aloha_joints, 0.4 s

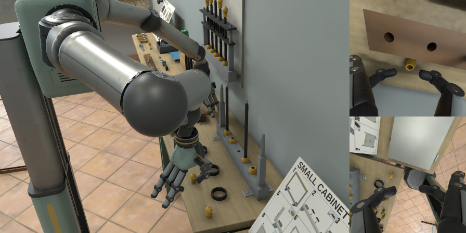R joints 81 69 -107 136 -73 -21 -48, 316 -295 999, 0 0 -100, -93 -37 0, 44, tips 0 -32 129, 23 96 135, 0 30 131, -23 102 129. L joints 68 39 -123 43 -35 17 27, 596 477 813, 14 -3 -99, -12 99 -5, 43, tips 0 32 129, 23 -99 132, 0 -29 131, -23 -97 134. Torso joints 911. Base. Camera 178 -1009 1618, 14 87 -48, 98 -20 -8
[1.187, 0.679, -2.140, 0.751, -0.607, 0.302, 0.471, 0.34, 0.000, 0.032, 0.129, 0.023, -0.099, 0.132, 0.000, -0.029, 0.131, -0.023, -0.097, 0.134, 1.409, 1.206, -1.876, 2.367, -1.278, -0.363, -0.837, 0.35, 0.000, -0.032, 0.129, 0.023, 0.096, 0.135, 0.000, 0.030, 0.131, -0.023, 0.102, 0.129, 0.911, 0.000, 0.000, 0.000]

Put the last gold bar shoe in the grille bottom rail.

[1.174, 0.664, -2.141, 0.718, -0.599, 0.314, 0.468, 0.34, 0.000, 0.031, 0.129, 0.023, -0.102, 0.129, 0.000, -0.030, 0.131, -0.023, -0.102, 0.129, 1.409, 1.206, -1.876, 2.366, -1.278, -0.362, -0.838, 0.35, 0.000, -0.032, 0.129, 0.023, 0.100, 0.131, 0.000, 0.030, 0.131, -0.023, 0.102, 0.130, 0.911, 0.000, 0.000, 0.000]
